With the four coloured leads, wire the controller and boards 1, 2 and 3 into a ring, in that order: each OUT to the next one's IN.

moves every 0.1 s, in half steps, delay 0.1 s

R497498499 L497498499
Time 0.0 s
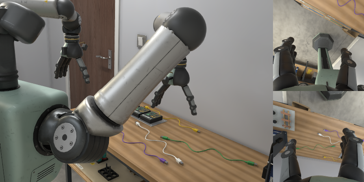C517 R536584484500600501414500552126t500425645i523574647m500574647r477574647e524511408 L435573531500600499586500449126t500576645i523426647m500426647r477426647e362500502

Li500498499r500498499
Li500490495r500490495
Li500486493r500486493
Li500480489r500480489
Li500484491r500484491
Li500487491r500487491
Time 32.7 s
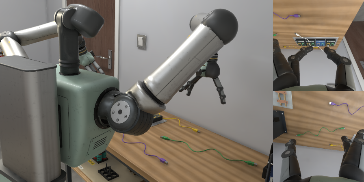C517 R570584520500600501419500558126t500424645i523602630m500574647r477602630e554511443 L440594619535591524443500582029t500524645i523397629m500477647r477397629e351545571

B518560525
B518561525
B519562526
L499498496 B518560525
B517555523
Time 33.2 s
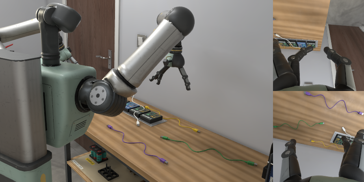C517 R541584560500600501414500550126t500424645i523602630m500574647r477602630e533511481 L402594646532590528436500576029t500524645i523397629m500477647r477397629e319545589

B514548520
B512540517
B509531513
B506520508
B503509504
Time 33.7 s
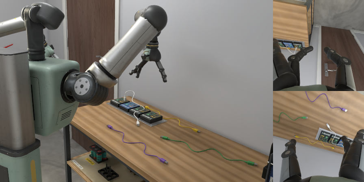C517 R519584585501600500410500545126t500424645i523602630m500574647r477602630e515511508 L374595662531590529431500572029t500524645i523397629m500477647r477397629e293545601

hold
hold
hold
hold
hold
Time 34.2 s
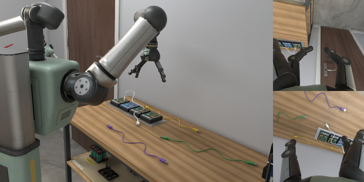C517 R519584586500600501410500544126t500424645i523602630m500574647r477602630e513511510 L374594662530590530430500572029t500524645i523397629m500477647r477397629e291545602

hold
hold
hold
hold
R500498496
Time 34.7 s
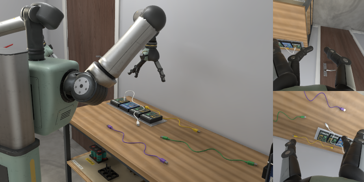C517 R518584587500600501410500544126t500424645i523602630m500574647r477602630e513511511 L373594662530590530430500572029t500524645i523397629m500477647r477397629e291545602

R504496494500502500500
R509494490502504499500
R512492487502506499500
R516488481504506499500e498494482
R520486478504508499500e495492476
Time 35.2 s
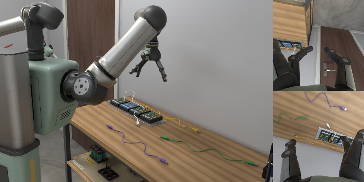C517 R521583585501600501412500547126t500424645i523602630m500574647r477602630e514511509 L373594662530590530430500572029t500524645i523397629m500477647r477397629e291545602

R522486473504510500500e499494475
R524486472504512500500e500496470
R527484469504512500500e498494467
R529484464506514500500e499496462
R530484459506516500500e500498455
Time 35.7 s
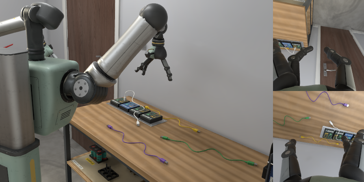C517 R527579578501600506417497556126t500424645i523602630m500574647r477602630e513509500 L373594662530590530430500572029t500524645i523397629m500477647r477397629e291545602

R528484455507516502500e500500453
R529484453508518504500e498502449
R528488449508518504500e498504448
R527490447508518505500e499506445
R525494446509520507500e500510442
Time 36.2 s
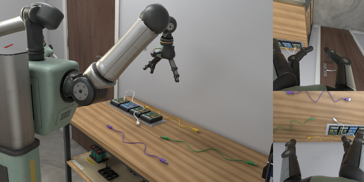C517 R535575565500599513427491568126t500424645i523602630m500574647r477602630e513509485 L373594662531590530430500572029t500524645i523397629m500477647r477397629e291545602

R523498447509520507500e502516442
R520500446510518509500e501520440
R517506447510518511500e501524440
R511510449511518513500e501530440
R506514453512516515500e503534439
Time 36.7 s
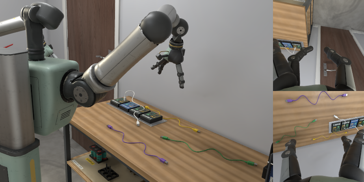C517 R541576551494597524442477578126t500424645i523602630m500574647r477602630e514515467 L374594662531590530430500572029t500524645i523397629m500477647r477397629e291545602

R501518457512516515500e504538443
R497524463513514517500e505544445
R491526469511512519500e507548450
R484528474512510521500e509552454
R480530482512508521500e510558458
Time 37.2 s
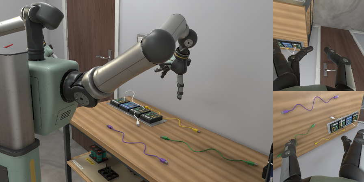C517 R540582542482591537459459581126t500424645i523602630m500574647r477602630e515527451 L374594662530590530430500572029t500524645i523397629m500477647r477397629e291545602

R477534489512504521500e513560465
R478536499514502520500e517564472
R482538509514498516500e523568481
R485542518515494512500e529574491
R486544531515490507500e536576504
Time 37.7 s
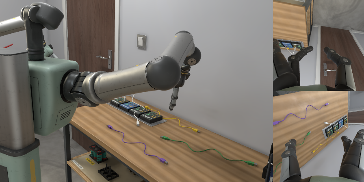C517 R535592542467581549469442575126t500424645i523602630m500574647r477602630e519544441 L374594662530590530430500572029t500524645i523397629m500477647r477397629e291545602

R484544542517488505500e537574514
R478542549516486503500e536570523
R473538553513484500500e538564533
R468532559512482498500e538556546
R463526561511482496500e535546549
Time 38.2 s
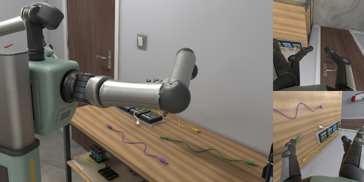C517 R529604555458573554462432562126t500424645i523602630m500574647r477602630e528563446 L374594662530591530430500572029t500524645i523397629m500477647r477397629e291545602

R459522562510480492500e533534556
R456518561509480490500e533524556
R454514560508478488500e529520560
R455508557508478486500e525512563
R456508553507480485500e523500562 Le503498501
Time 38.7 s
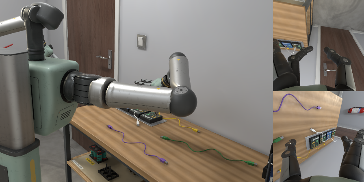C517 R518610572453572551445431547126t500424645i523602630m500574647r477602630e537572461 L374594662530591530430500572029t500524645i523397629m500477647r477397629e291545602

R459504549506480483500e518490560
R459500545505478479500e518480561
R464500541504480477500e512474562
R471500536504482477500e509472554
R475498531504484477500e504466550
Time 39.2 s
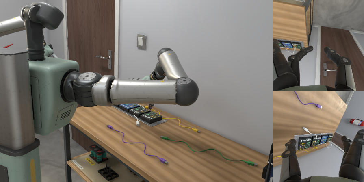C517 R508611585458578546425441532126t500424645i523602630m500574647r477602630e542569477 L374594662530590530430500572029t500524645i523397629m500477647r477397629e291545602

R480496527504486475500e500460547
R485496523502486476500e499458543
R491496521502488476500e495454538
R495494517502490476500e493456533
R500492513502490476500e491458529
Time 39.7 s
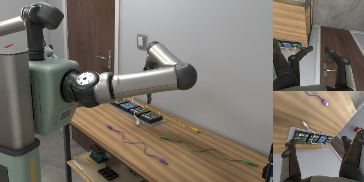C517 R504611593471586543411460520126t500424645i523602630m500574647r477602630e542558489 L374594662530591530430500572029t500524645i523397629m500477647r477397629e291545602

R506492511502492476500e489456523
R508492510502494476500e487454522
R509490507501494478500e486458520
R512490504501496480500e487464516
R514490503501496480500e488466513
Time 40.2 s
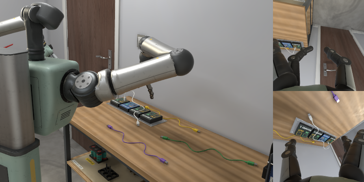C517 R506609596487590542403480513126t500424645i523602630m500574647r477602630e539546495 L373594662530590530430500572029t500524645i523397629m500477647r477397629e291545602

R513490501500496483500e487468511
R513488501501498485500e486470509
R513488500501498487500e488474507
R512490498500498487500e489478506
R510492498500500489500e490482508
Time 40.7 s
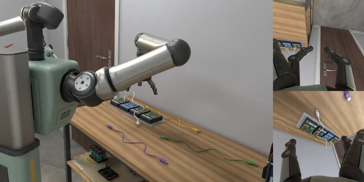C517 R510606597499591542401495510126t500424645i523602630m500574647r477602630e536538496 L373594662530590530430500572029t500524645i523397629m500477647r477397629e291545602

R508494499500500494500e491486505
R506496498500500496500e495490504
R504496499
hold
hold
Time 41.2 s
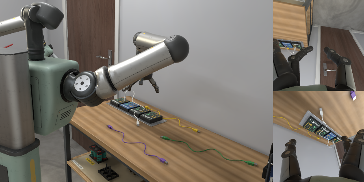C517 R512605597504591542401500510126t500424645i523602630m500574647r477602630e534535497 L373594662530590530430500572029t500524645i523397629m500477647r477397629e291545602

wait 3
R499498496
hold
R499498496
hold
hold
R499502498497500499500
R498506501494500500500t500502500m500499500
R496516506485500501500t500505500m500495500
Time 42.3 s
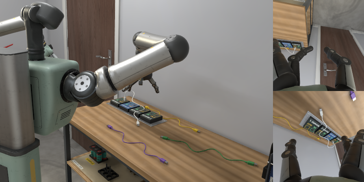C517 R512605596504591541401500510126t500424645i523602630m500574647r477602630e534535497 L374594662530590530430500572029t500524645i523397629m500477647r477397629e291545602

R495524510475500503500t500509500m500492500
R493536515465500504500t500510500m500490500
R490546519459500505500t500511500m500489500
R489556521453500505500t500509500m500489500e444486632
R487566524446500505500t500507500m500489500e428502650
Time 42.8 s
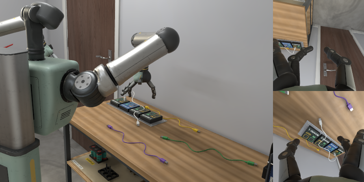C517 R510615600501599512401499510106t500437645i523602630m500561647r477602630e528530516 L374595662530591530430500572029t500524645i523397629m500477647r477397629e291545602

R487568524449500506500t500506500m500489500e421522651
R489568521455500506500t500506499m500489499
R489564517463502503500t500507499m500489499
R490562512471502502500t500508500m500489500e425552596
R495554508482500502500t500508500m500489500e438540568
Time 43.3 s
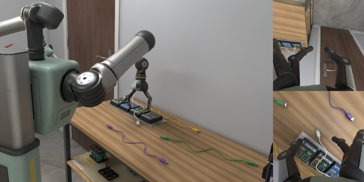C517 R507634606495595470401499511081t500446645i523602630m500545646r477602630e508537554 L373595663530591530430500572029t500524645i523397629m500477647r477397629e291545602

R498544505492500501500t500509500m500488500
R499528503497500499500t500509500m500488500
R502516499t500509500m500488500
R501506497500500500500t500509500m500490500
Rt500509500m500495500
